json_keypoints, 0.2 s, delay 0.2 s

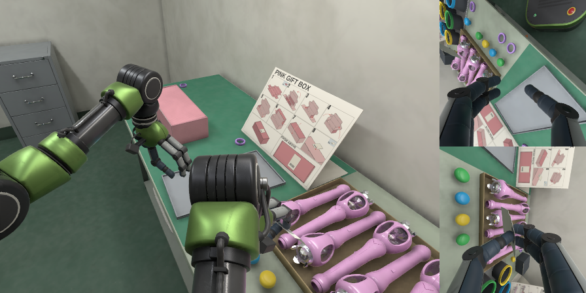R 438 -152 219, 76 -24 -60, 58 -17 80, 0, tips 0 -6 143, 12 7 145, -12 6 145. L 498 142 179, 3 -58 -82, -3 82 -58, 39, tips 0 29 145, 12 -28 147, -12 -28 147. Base. Camera 110 -219 628, 70 42 -58, 51 -86 0
{"right": {"points": [346.9, -123.2, 290.7, 432.7, -150.5, 210.7, 444.2, -153.8, 226.7], "thumb": [0.0, -5.7, 142.7], "index": [11.5, 7.1, 145.2], "middle": [-11.5, 6.2, 145.4]}, "left": {"points": [494.6, 210.7, 277.1, 496.9, 165.8, 161.9, 498.7, 117.4, 196.1], "thumb": [0.0, 28.5, 145.5], "index": [11.5, -28.2, 146.7], "middle": [-11.5, -27.6, 146.5]}, "base": [0.0, 0.0, 0.000]}

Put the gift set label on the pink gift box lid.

{"right": {"points": [331.8, -23.8, 259.8, 439.8, -29.8, 206.8, 447.1, -30.1, 225.5], "thumb": [0.0, 2.4, 139.6], "index": [11.5, -2.8, 140.2], "middle": [-11.5, -3.1, 141.2]}, "left": {"points": [495.2, 210.6, 276.8, 497.5, 165.5, 161.8, 499.3, 117.4, 195.8], "thumb": [0.0, 29.1, 145.4], "index": [11.5, -27.8, 146.5], "middle": [-11.5, -27.7, 146.5]}, "base": [0.0, -0.1, 0.000]}
